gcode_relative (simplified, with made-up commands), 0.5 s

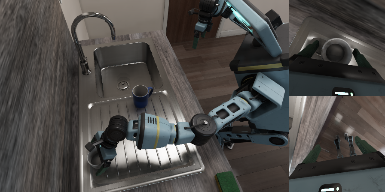R 430 46 1072, 0 0 -100, 0 -100 0, 110. L 524 836 937, 31 48 -82, 84 -54 0, 110. Camera 198 963 1714, 34 -52 -78, -84 -54 0

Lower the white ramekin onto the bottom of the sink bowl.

T2 G91 G1 X0.2 Y0.0 Z0.4 A0.0 B0.0 C0.0 S54.3
